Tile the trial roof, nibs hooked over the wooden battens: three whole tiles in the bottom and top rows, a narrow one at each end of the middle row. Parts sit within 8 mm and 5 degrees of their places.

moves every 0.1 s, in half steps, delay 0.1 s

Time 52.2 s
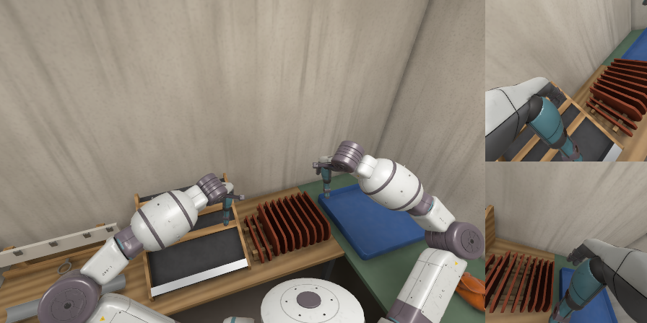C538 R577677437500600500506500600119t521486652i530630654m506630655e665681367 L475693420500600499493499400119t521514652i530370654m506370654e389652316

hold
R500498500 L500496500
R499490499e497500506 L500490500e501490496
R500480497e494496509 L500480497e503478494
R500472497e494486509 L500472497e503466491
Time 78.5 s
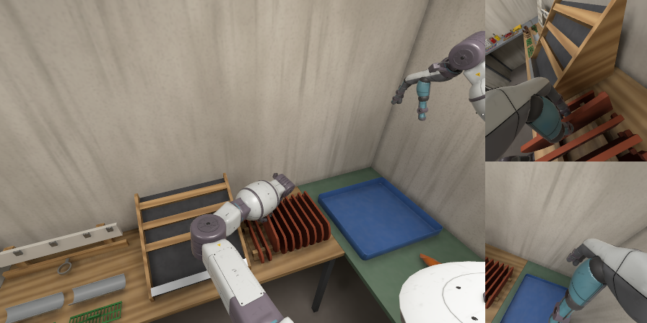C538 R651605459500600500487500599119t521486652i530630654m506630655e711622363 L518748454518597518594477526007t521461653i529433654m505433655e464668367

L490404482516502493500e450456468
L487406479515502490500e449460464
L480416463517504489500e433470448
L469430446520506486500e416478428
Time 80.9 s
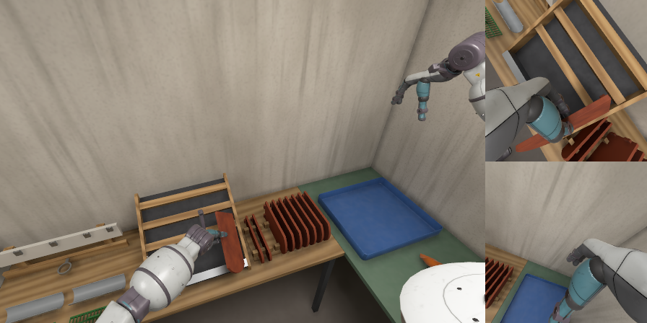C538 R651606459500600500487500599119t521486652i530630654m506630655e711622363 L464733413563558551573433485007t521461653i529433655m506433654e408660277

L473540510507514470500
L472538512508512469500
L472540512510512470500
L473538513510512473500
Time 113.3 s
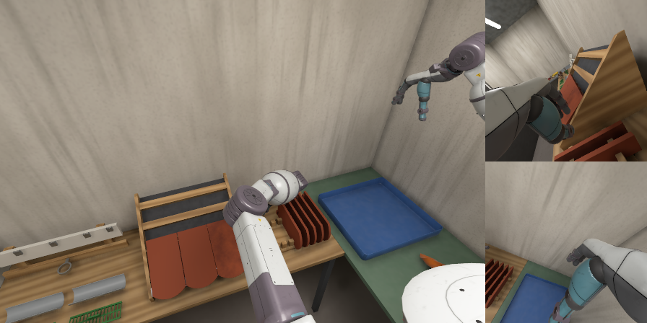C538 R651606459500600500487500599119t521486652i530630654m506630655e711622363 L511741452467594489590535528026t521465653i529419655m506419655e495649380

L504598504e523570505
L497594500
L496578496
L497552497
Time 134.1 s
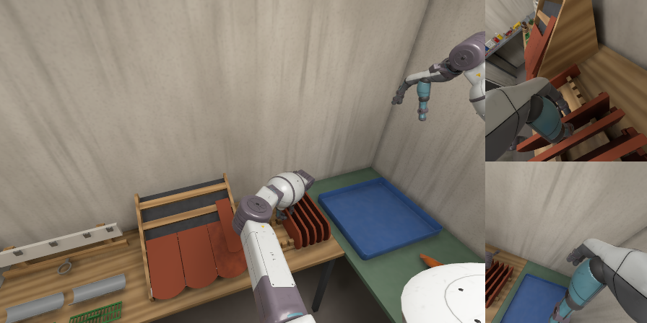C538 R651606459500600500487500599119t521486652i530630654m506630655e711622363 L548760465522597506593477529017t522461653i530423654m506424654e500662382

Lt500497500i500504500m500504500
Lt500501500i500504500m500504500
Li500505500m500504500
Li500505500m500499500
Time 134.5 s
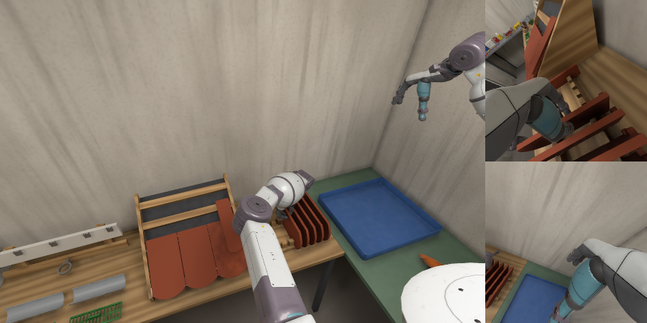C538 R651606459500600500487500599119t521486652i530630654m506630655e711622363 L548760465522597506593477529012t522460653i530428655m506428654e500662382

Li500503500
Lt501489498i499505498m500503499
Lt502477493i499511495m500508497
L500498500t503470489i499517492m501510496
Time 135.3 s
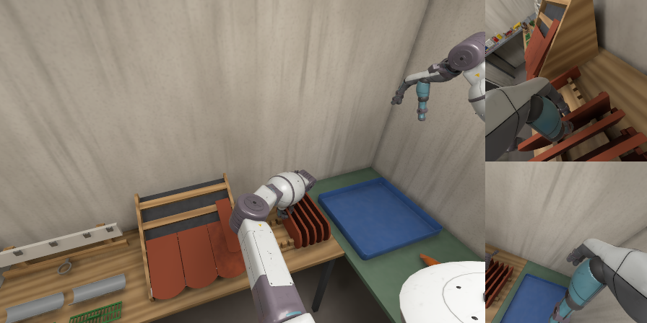C538 R651606460500600500487500599119t521486652i530630654m506630655e711623363 L548756464520597511593477528007t522458653i531430654m506430654e498660382

L498412482517502500500e457438486
L496408482516502496500e449440481
L491406483516502493500e443442478
L487408482514502491500e442446474
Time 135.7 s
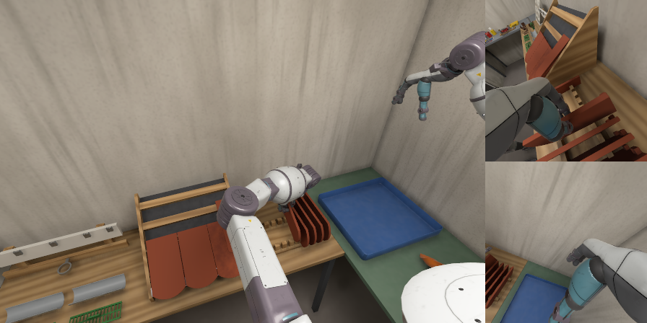C538 R652605459500600500487500599119t521486652i530630654m506630655e711622363 L548739462521595524594474523007t521458653i529431654m506429655e489648379

L474412478514504491500e429452467
L457412475515504490500e415452455
L433430465517504489500e398464441
L413446460517504489500e386476427
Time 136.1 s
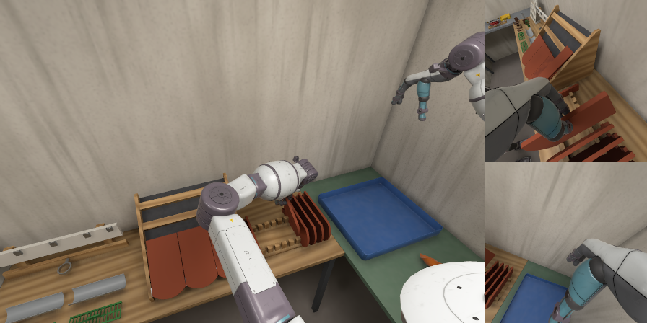C538 R652606459500600500487500599119t521486652i530630654m506630655e711623363 L542722457527590534592466518007t521457653i529431654m506430655e475637372

L401460455517506489500e381486416
L396470454515506487500e382496409
L395476455515506487500e388504403
L396472457517506489500e395506396
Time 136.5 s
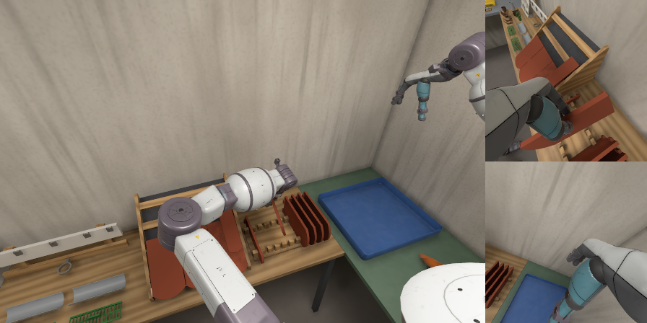C538 R651606459500600500487500599119t521486652i530630654m506630655e711623363 L521714449535583543590457510007t521458653i529431654m506430655e450634355

L396472457515506490500e403510390
L396476457514506489500e410518386
L395482458513506487500e419522383
L392490461513506487500e427528383
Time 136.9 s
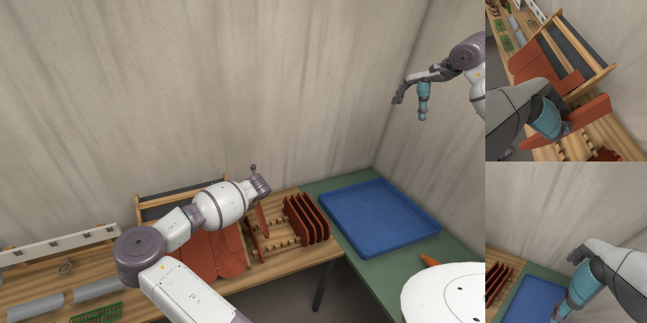C538 R651605459500600500487500599119t521486652i530630654m506630655e711622363 L500709441543575550587450500007t521458653i529431654m506430654e430636332

L389498467510504487500e437532387
L391506471508504489500e450534397
L391510477507506487500t505473490m500511495e460532404
L391516477506506489500e467528408
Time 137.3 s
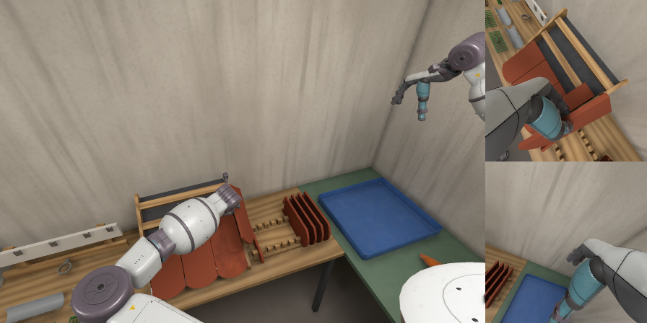C538 R651606459500600500487500599119t521486652i530630654m506630655e711623363 L478710434551568553582444494007t521458653i529431654m506430654e416642309

L391518477506506489500e474528418
L391518477506506489500e478524422
L392518478504504487500
L398516481504504487500
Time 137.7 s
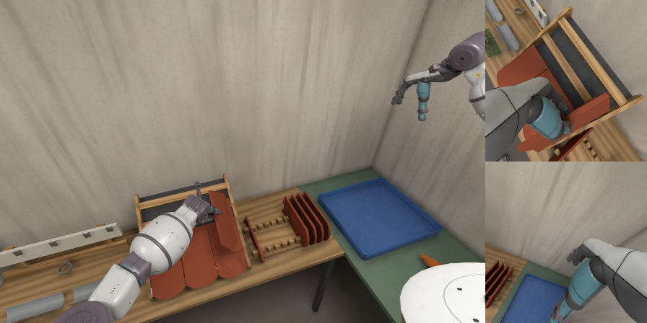C538 R651606459500600500487500599119t521486652i530630654m506630655e711623363 L455715430558563551577438489007t521458653i529431654m506430654e411648292

L419510485504504490500
L443508486
L474500492503500497500
hold
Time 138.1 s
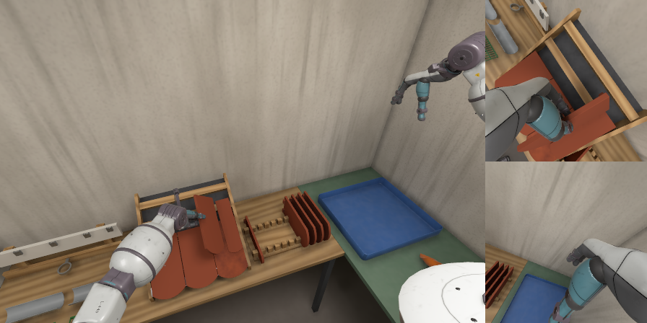C538 R651606459500600500487500599119t521486652i530630654m506630655e711623363 L439718427562559551574434486007t521458653i529431654m506430654e409652283

hold
hold
hold
hold
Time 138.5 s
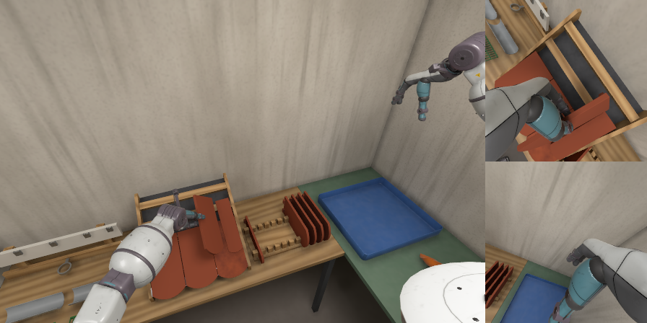C538 R651606459500600500487500599119t521486652i530630654m506630655e711623363 L440718427562559551574434486007t521458653i529431654m506430654e409652282

hold
hold
hold
L492512503504508484500
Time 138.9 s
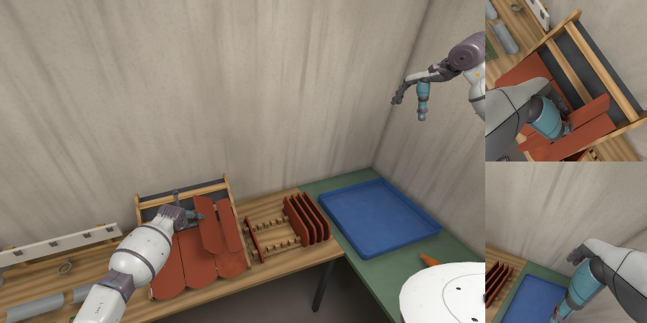C538 R651606459500600500487500599119t521486652i530630654m506630655e711623363 L439718427562559552574434486007t521458653i529431654m506430654e409652282

L479528510507514473500
L469538514508516469500
L468536516507516470500
L470536516507516470500
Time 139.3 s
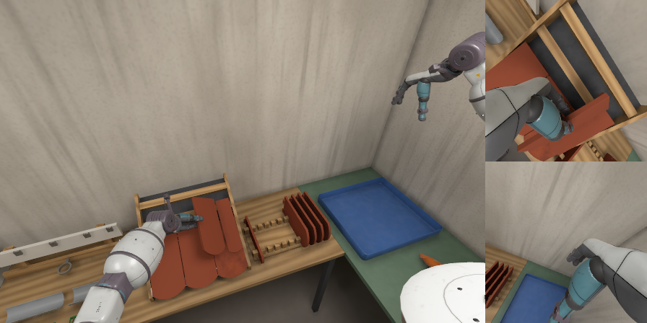C538 R651606459500600500487500599119t521486652i530630654m506630655e711623363 L436724429576546547560424477007t521458653i529431654m506430654e409654284

L476534516508514472500e507520535
L485528513507508482500e506514531
L492520511
L494516506500496506500
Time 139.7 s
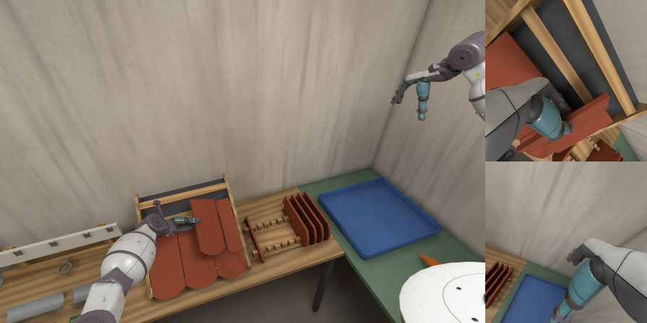C538 R651605459500600500487500599119t521486652i530630654m506630655e711622363 L432731433585532541546417469007t522458653i529431654m506430654e410658290

L492512506499492513500
L484518507499492513500
L480532509499492510500
L483538509499494507500
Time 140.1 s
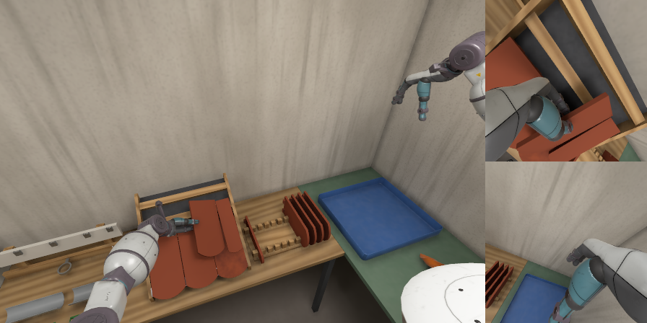C538 R651605459500600500487500599119t521486652i530630654m506630655e711622363 L429735434581539544554421472006t521457653i529431654m506430654e410657292

L489536509499494507500
L494528506497494511500t504476491m501512494
L499518501497494511500
L501508499497494509500t503479492i500522491m501514493
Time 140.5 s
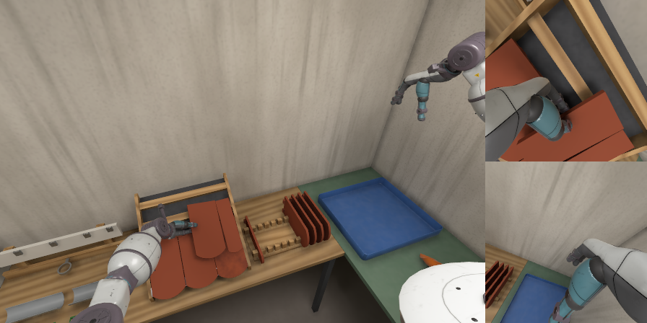C538 R651606459500600500487500599119t521486652i530630654m506630655e711623363 L427743436576545546560424475005t521454651i529428655m505428656e411659295

L501502499499496504500
hold
hold
L500502503499498504500t502485495i499517493m501512494
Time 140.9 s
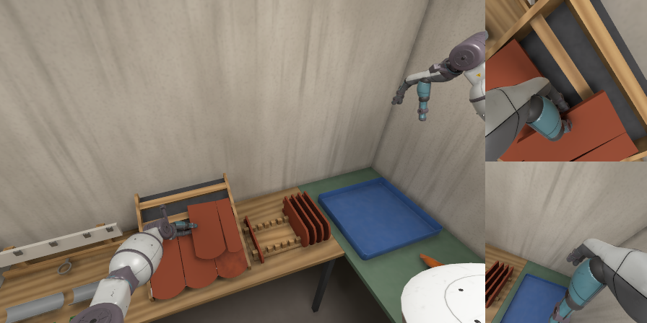C538 R651606459500600500487500599119t521486652i530630654m506630655e711623363 L427744435575547547562425477005t522453651i531428656m505427656e411658295

L500504503499498507500t501495498i499506498m500504498
L500504503497496509500t500501500i500499500m500500499
L500504506497494509500m500499500
L500498511496492513500t500501500
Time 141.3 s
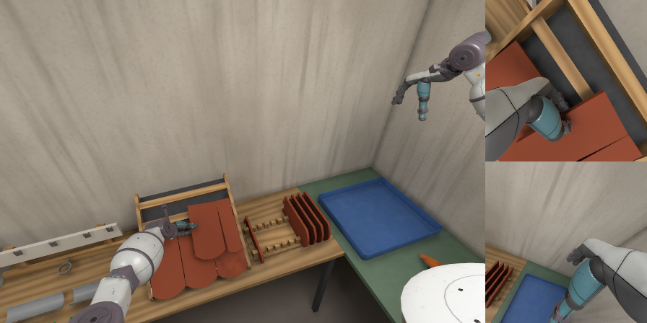C538 R651606459500600500487500599119t521486652i530630654m506630655e711623363 L426744436572550548565427479008t521455651i530426656m505427656e411658295

L500490523496492516500i500500499m500498500
L497480537496492516500t501502500i500498500m500496500e510472535
L496476544496492513500t501508501i500493499m501491499e513476541
L499484538499494510500t501513502i499490499m501488499e512486534
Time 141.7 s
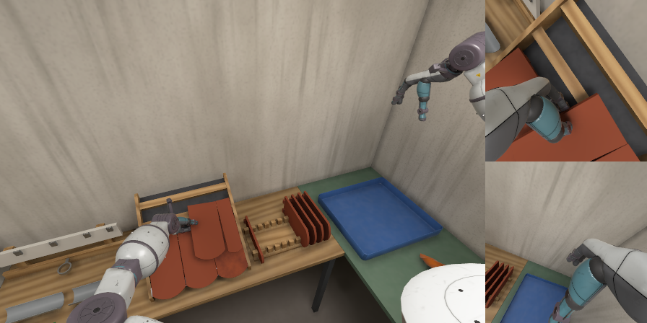C538 R651606459500600500487500599119t521486652i530630654m506630655e711623363 L426742440564558550573433485013t521458651i531423656m505424656e412654299

L503502520499496507500t500510502i499492498m501491498
L503516503t500504501i499497498m501496498
L497520494499498504500t500499500i499502498m500500498
L476514490499496507500i500504499m500502499
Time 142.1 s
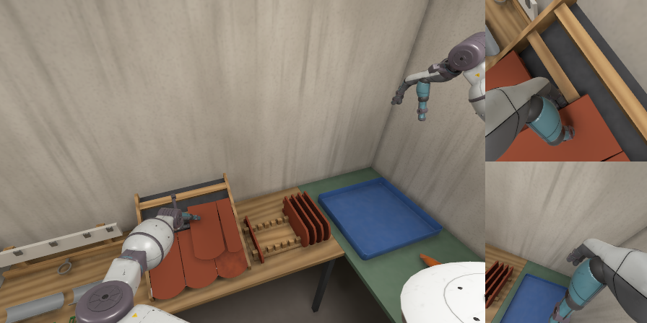C538 R651606459500600500487500599119t521486652i530630654m506630655e711622363 L426743445560561551576436487036t521468653i530411654m506412654e414653305

L453500488497494509500i500505499m500503499
L457480480496492513500i500505500m500504499
L477466475494490517500m500503500
L500452472494488520500i500502501m499503501e493468476
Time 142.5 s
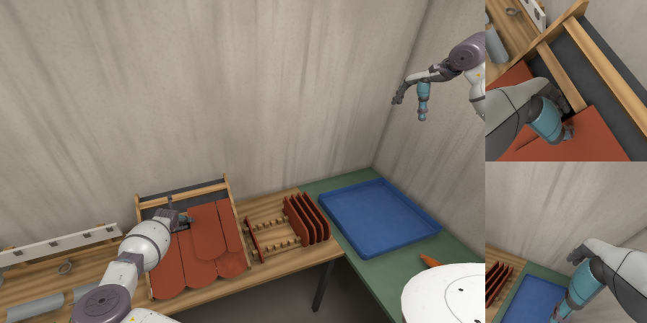C538 R651606459500600500487500599119t521486652i530630654m506630655e711622363 L418742442553567552581442492030t522466653i529417653m506416653e414653303

L520446474494488520500
L551446486494492514500m500501501
L579452497493498507500
L600466509486498506500e517470545
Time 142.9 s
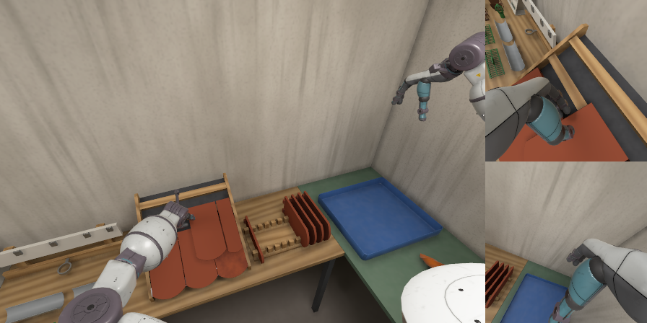C538 R651606459500600500487500599119t521486652i530630654m506630655e711623363 L424732438541574554587451500028t522466653i530418654m506418654e412647299

L612480520476498507500e532462579
L619488530469496509500e547458609
L620496532465496510500e562460623
L620498532463496512500e574462630
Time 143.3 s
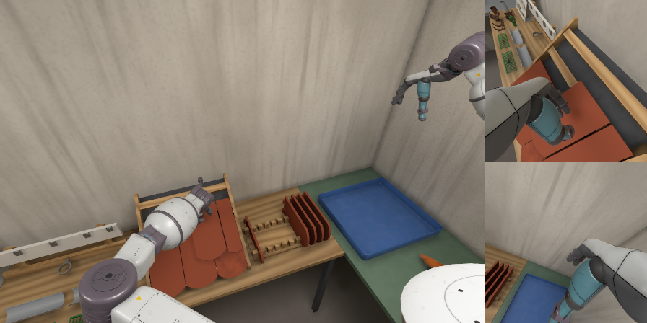C538 R651606459500600500487500599119t521486652i530630654m506630655e711622363 L446728441536584541590457510028t522466653i530418654m506418655e418640313

L619496533465496513500e587468631
L619500530466496512500e594474624
L619500530469496509500e600480615
L619502530473496507500e601490605
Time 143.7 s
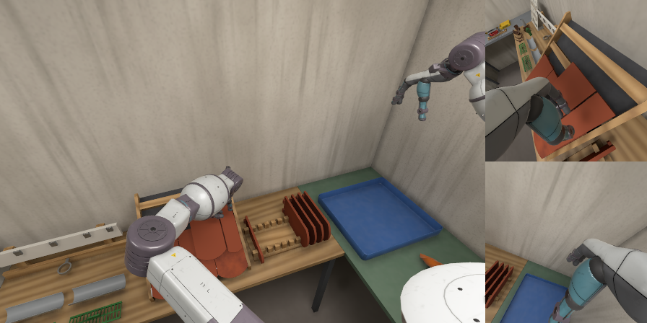C538 R651605459500600500487500599119t521486652i530630654m506630655e711623363 L470728447527594521592468522028t522466653i530418654m506418655e435634339

L616506530477498509500e598500594
L615504529483498506500e592504580
L613506527489500503500e587508569
L611506528496500501500e581508557
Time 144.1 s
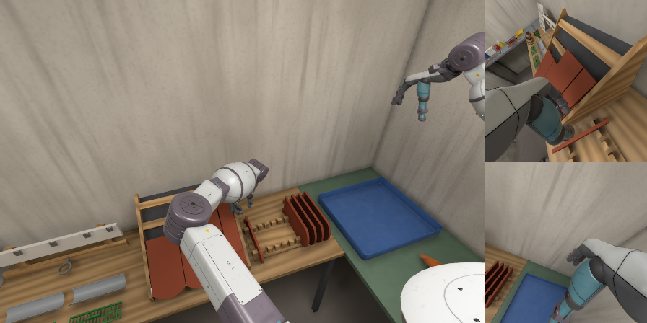C538 R651606459500600500487500599119t521486652i530630654m506630655e711623363 L494729453523597508593476528028t522466653i530418654m506418655e455633359

L610508525e578510552
L610510525500500500500e580512548
L612510526e582514545
L612508529e585516542
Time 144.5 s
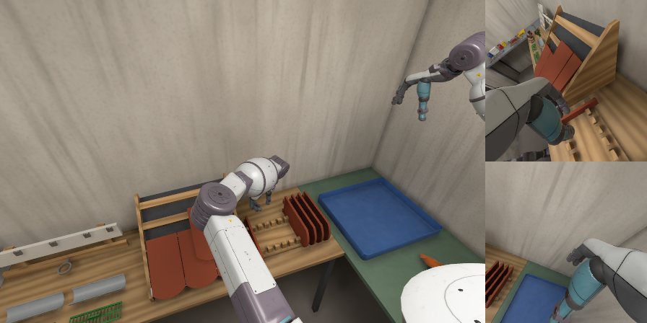C538 R651605459500600500487500599119t521486652i530630654m506630655e711623363 L517731458522597506593477529028t522466653i530418654m506418655e472635370

L612510526e587518540
L610512525e588520536
L605516525e589524532
L595532523e586534526
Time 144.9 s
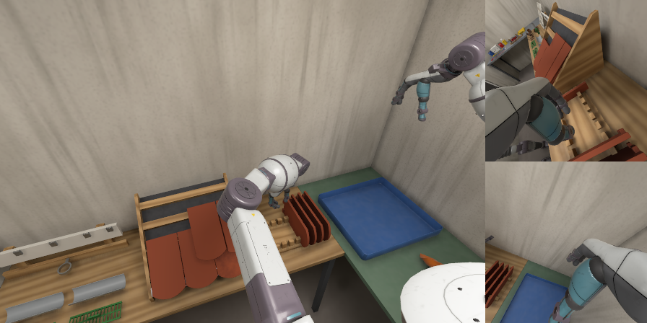C538 R651606459500600500487500599119t521486652i530630654m506630655e711623363 L541733464522597506593477529028t522466653i530418654m506418655e491639379

L579552519e579544522
L557576514e561554518
L534584511e543556511
L516578504e525550505
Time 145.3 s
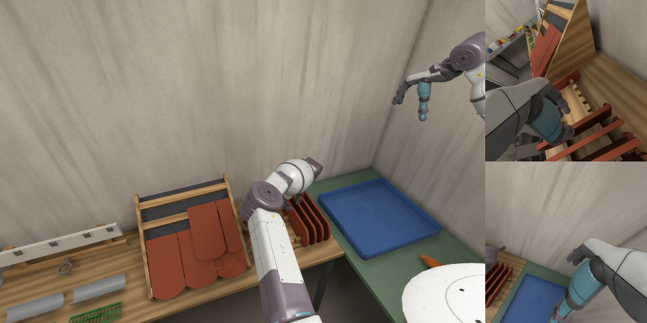C538 R652606459500600500487500599119t521486652i530630654m506630655e711622363 L556745467522597506593477529028t522466653i530418654m506418655e508648383

L504560501e516536501
L499546499e508528500
L500540497e507526501
L501524499
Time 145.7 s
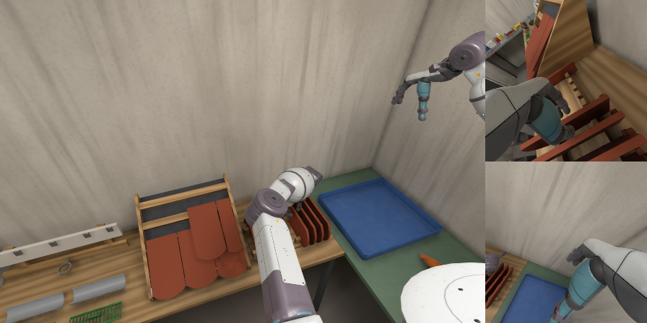C538 R651605459500600500487500599119t521486652i530630654m506630655e711622363 L557758468522597506593477528028t522466653i530418654m506418655e512657384

hold
hold
hold
hold
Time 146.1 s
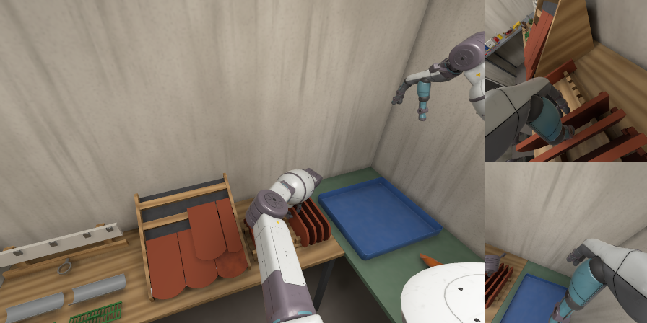C538 R651606459500600500487500599119t521486652i530630654m506630655e711622363 L557760468522597507593477528028t522466653i530418654m506418655e513658384

hold
Lt500497500i500502500m500504500
Lt500496500i500504500m500505500
Lt500496500m500505500
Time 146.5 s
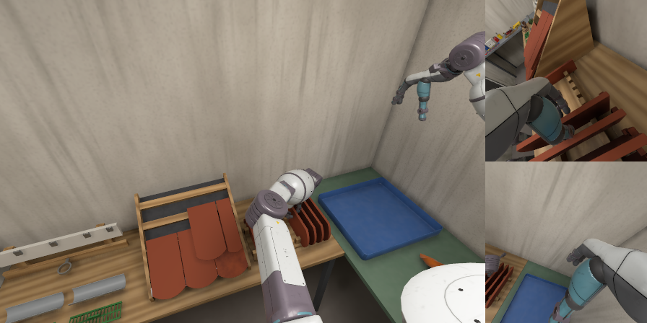C538 R651606459500600500487500599119t521486652i530630654m506630655e711622363 L557760468522597507593477528025t522465653i529419654m506420655e513659384

Lt500496500i500504500m500505500
Lt500496500i500504500m500505500
Li500504500m500505500
Lt500496500i500504500m500505500
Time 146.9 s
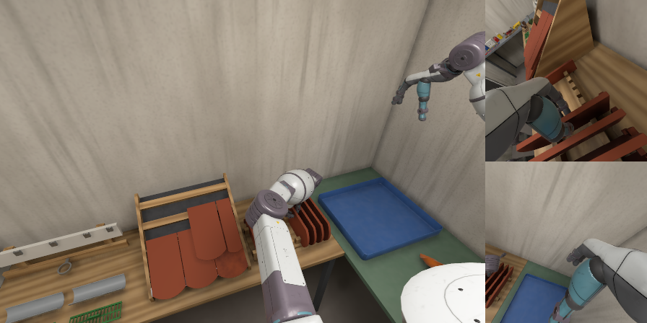C538 R651606459500600500487500599119t521486652i530630654m506630655e711622363 L557760468522597507593477528015t522460653i529424654m506426655e513659384

Lt500501500i500504500m500505500
Li500504500m500501499
Li500505500m500500499
Li500505500
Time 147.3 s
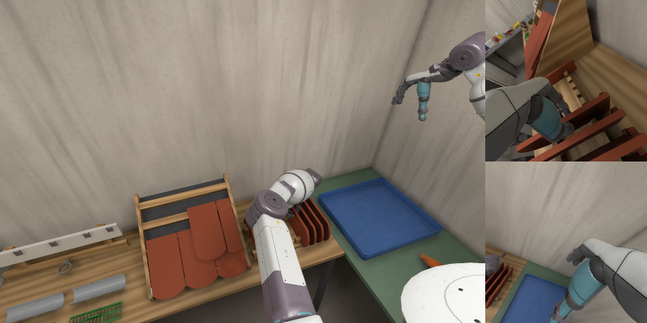C538 R651606459500600500487500599119t521486652i530630654m506630655e711622363 L557760468522597507593477528012t522461653i529429655m506429655e513658384

Lt500494499i500502499m500502499
Lt501483495i500508496m500506498
Lt503472490i500514493m500509496
L501490499503500500500t503472489i500518492m500510496
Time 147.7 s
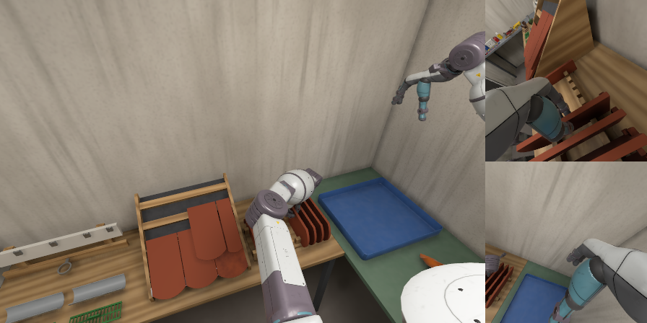C538 R651606459500600500487500599119t521486652i530630654m506630655e711623363 L557760468522597507593477528008t522459653i530430654m506430654e513659384

L503474494507500501500t503473490
L503452489513500504500m501510496
L503430486517500503500
L500414483517500500500e457428489
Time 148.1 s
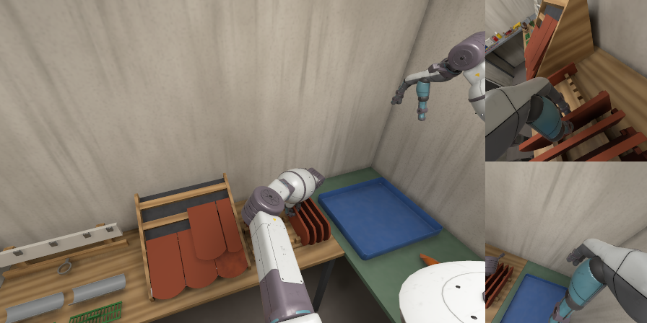C538 R651606459500600500487500599119t521486652i530630654m506630655e711623363 L558754467520597513594478527007t522458653i531431654m506430655e510654384

L497410480517502497500e455426486
L493408482516502496500e448430482
L489408483514502491500e442436479
L480410480513502490500e432440472
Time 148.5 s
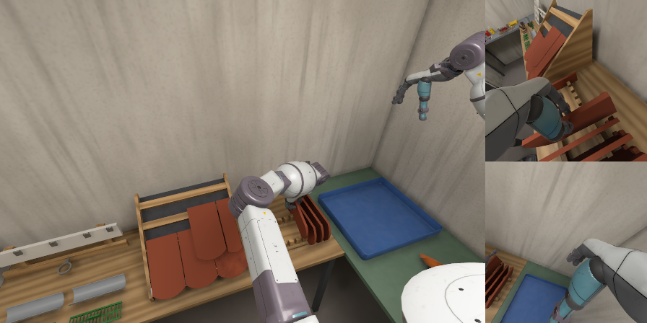C538 R651605459500600500487500599119t521486652i530630654m506630655e711622363 L557736464521595525594473523007t521457653i531431654m506429655e500640381

L464412476515502490500e421440464
L443422469517504491500t504474490m501512494e406446453
L421442461515504490500e392458444
L404458458514504489500e381472436
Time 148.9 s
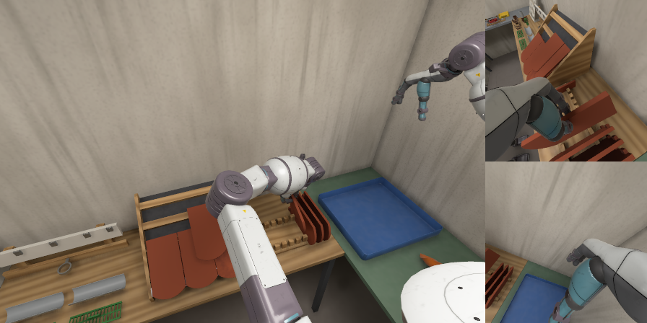C538 R652606459500600500487500599119t521486652i530630654m506630655e711622363 L549720459527589535592465517007t521457653i531431654m506429655e484627374

L396472457513506490500e378484427
L395476458513506490500e382490420
L395474458513506490500e386494413
L396476454513504490500e389506407
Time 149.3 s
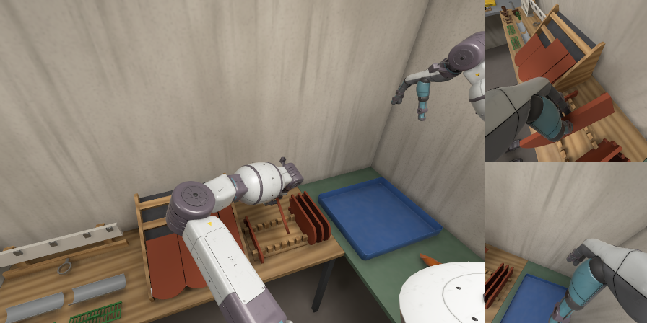C538 R651605459500600500487500599119t521486652i530630654m506630655e711623363 L528715451535583543590457510007t522458653i531431654m507430655e459623359

L396476454514504489500e396508400
L395474458515504490500e402512395
L395476458513504490500e409522393
L394488457511504491500e416530392
